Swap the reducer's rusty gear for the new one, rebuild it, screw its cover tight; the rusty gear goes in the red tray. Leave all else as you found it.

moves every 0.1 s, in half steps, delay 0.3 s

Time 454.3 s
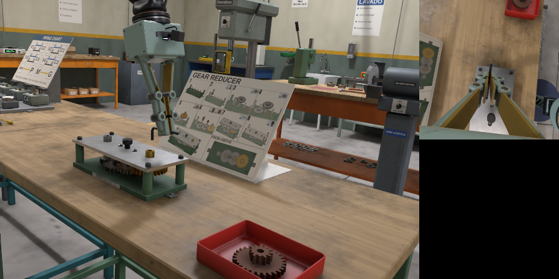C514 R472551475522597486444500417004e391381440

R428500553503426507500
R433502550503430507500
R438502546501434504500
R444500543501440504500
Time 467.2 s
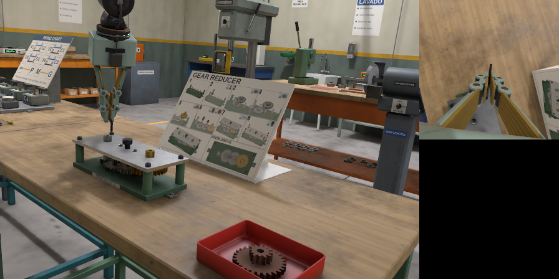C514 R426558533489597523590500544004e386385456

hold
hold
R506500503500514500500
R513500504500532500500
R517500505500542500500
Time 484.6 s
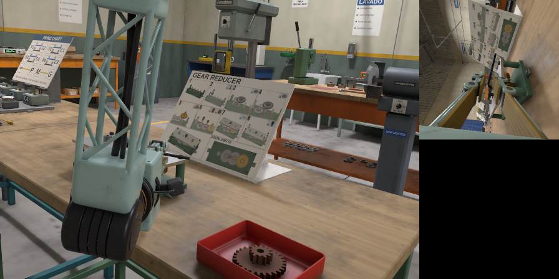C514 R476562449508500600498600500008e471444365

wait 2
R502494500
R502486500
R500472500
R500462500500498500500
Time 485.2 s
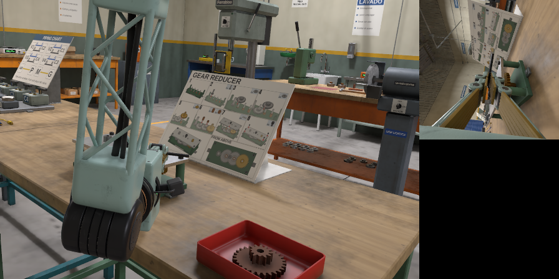C514 R476562449508500600498600500006e471444365

R500458500498492500500
R500460498494486499500
R501474496488476500500
R503492494484466499500
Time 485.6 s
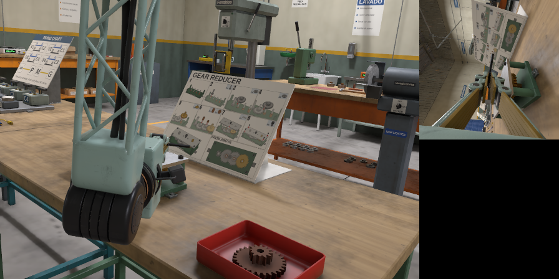C514 R476555449506501600498600499006e466436366

R505502493480456497500
R505502493477452494500
R503502492475452492500
R503502492475454490500
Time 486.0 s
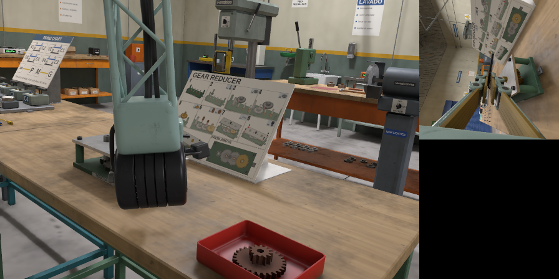C514 R477552448482513598501599487006e461427371

R503504492478454488500
R503504492480452487500
R505504493480450485500
R503504492483450483500
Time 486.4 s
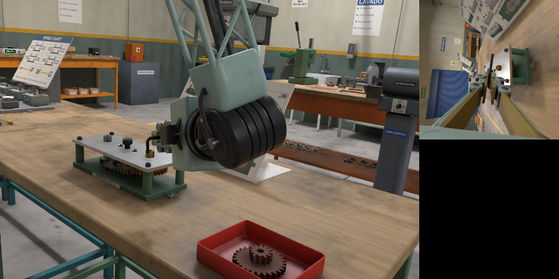C514 R478552446451532581515595472006e459423383

R503504492483450481500
R504502490485450481500
R506502491485450479500
R505504493487450478500
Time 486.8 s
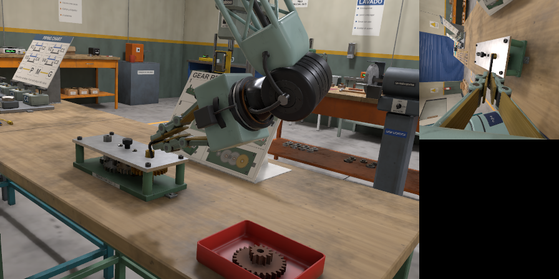C514 R479553443431549554538587469006e459422397

R503504492490450476500
R504504490492450476500
R506502491494450475500
R506502491496448473500
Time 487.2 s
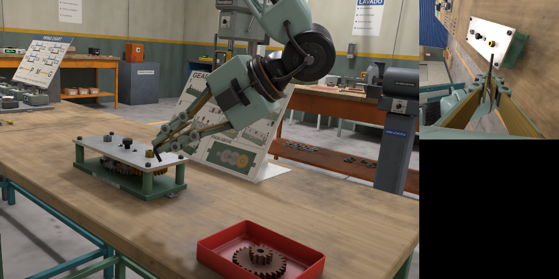C514 R480553441427564523561577481006e455420410

R504502490498448473500
R506502491498450473500
R505502493502450474500
R505502493505450472500
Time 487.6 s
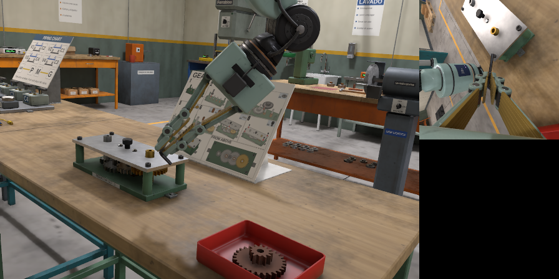C514 R482553439436577497577564505006e447413421

R506502491509450473500
R506500491510450475500
R506500491512452476500
R505500493514452478500
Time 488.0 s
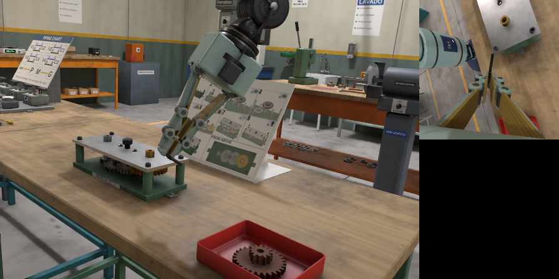C514 R483554437456587480579548537006e435403427

R505500493517452481500
R505502493519452481500
R506500491521452483500
R506500491521452485500
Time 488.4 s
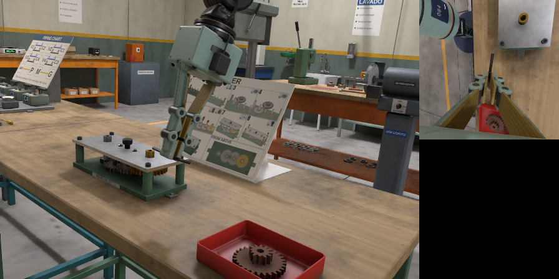C514 R485554435478595478566532568006e422393425

R506500491522454487500
R505500493524456490500
R505500493521464493500
R505506495517472497500
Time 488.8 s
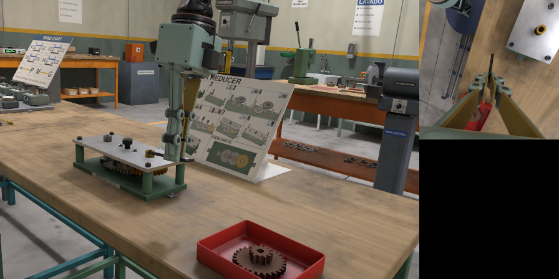C514 R486555433495599488539513591006e412386419

R503522496511482498500
R500540498504492499500
R500562500
R500574500500498500500
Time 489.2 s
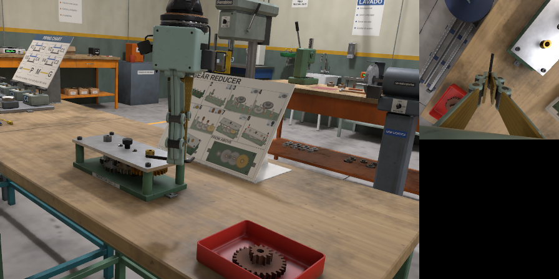C514 R487557432500600500518500598006e411384414

R500576500
R500568500
R500550500
R500532500
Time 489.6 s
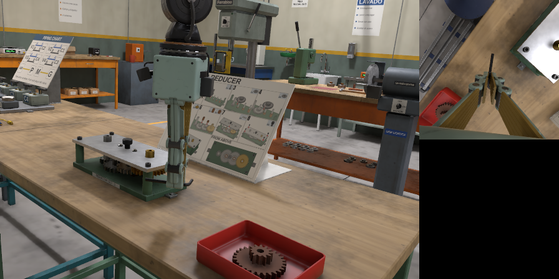C514 R487572432499600500516500599006e422391416

R498516500
R500510500
R500510500
R500516500
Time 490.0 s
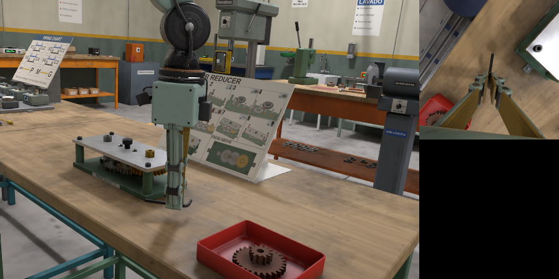C514 R487580432500600500516500599006e427395417

R500518500
R500516500
R500512500
R500508500
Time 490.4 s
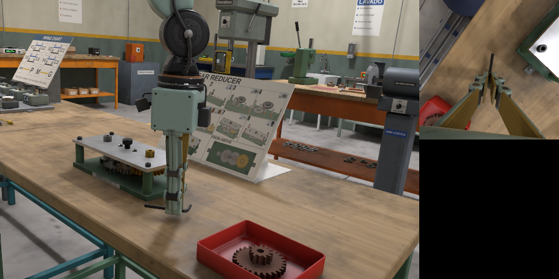C514 R487583432500600500516500599006e429397418

hold
hold
hold
hold
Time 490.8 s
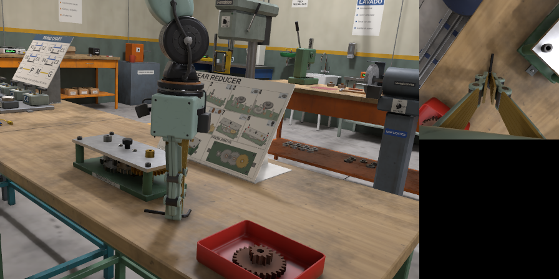C514 R487585432500600500516500599006e431398418

R500500500500500500516
hold
hold
hold
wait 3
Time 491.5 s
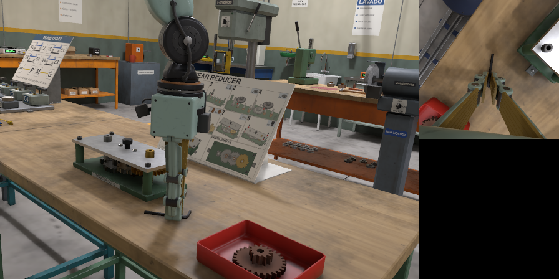C514 R487585432500600500516500599021e431398418

R500494500
R500480500500500500538
R500458500
R500440500
R500422500
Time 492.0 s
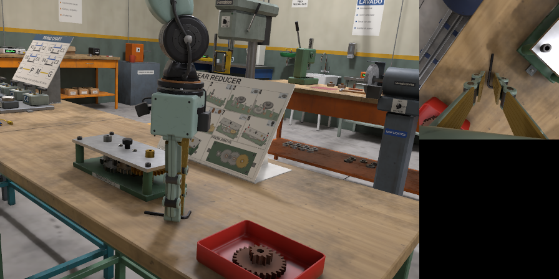C514 R487583432500600500516500599022e429397418

R498412500
R498418500
R500432500
R502454500
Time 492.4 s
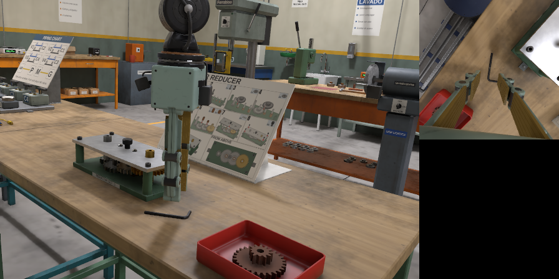C514 R487567432501600500516500599060e417388415

R500472500
hold
R500498500
hold
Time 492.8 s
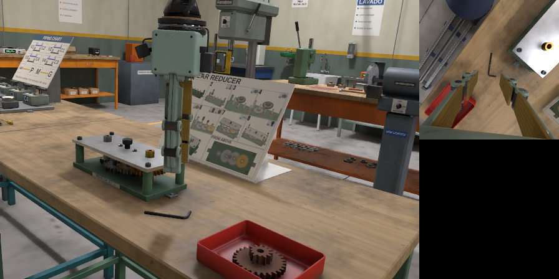C514 R487556432501600500516500599060e410384413

hold
hold
hold
hold
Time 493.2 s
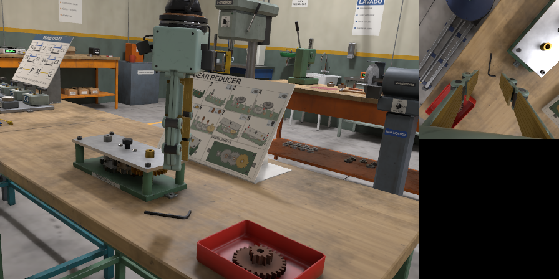C514 R487555432500600500516500599060e410384413

hold
hold
hold
hold
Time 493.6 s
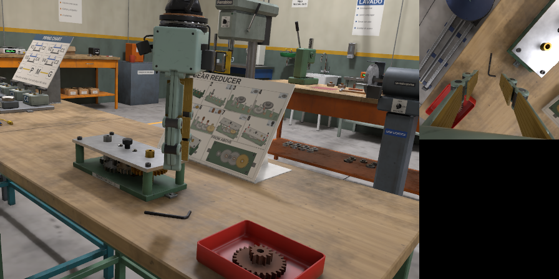C514 R487556432500600500516500599060e410384413

hold
hold
hold
hold
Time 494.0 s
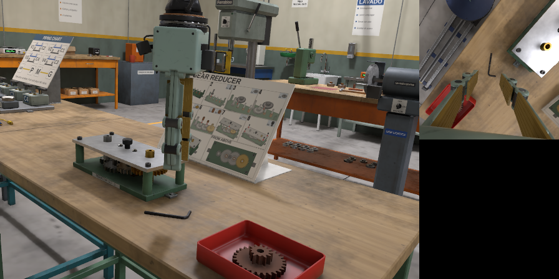C514 R487556432500600500516500599060e410384413

done
